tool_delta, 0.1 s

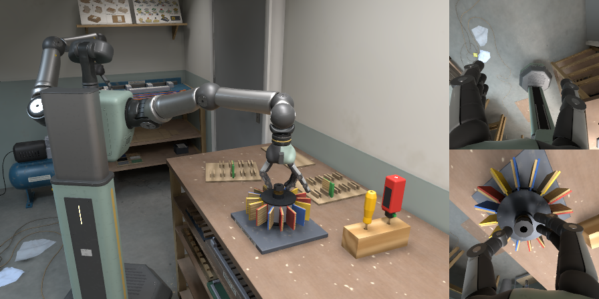R 171 520 1058, 0 100 2, 99 0 -12, 41, tips 0 -30 145, 23 25 146, 0 29 147, -23 89 140. L -724 401 2071, 0 100 1, 99 0 -12, 126, tips 0 76 145, 23 -74 147, 0 -74 147, -23 -74 147. Base. Camera 678, 0 35 94, 100 1 0

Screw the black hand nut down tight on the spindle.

R500500500500500500503t500498500i500504500m500501500r500510493 L500500500 B500500500
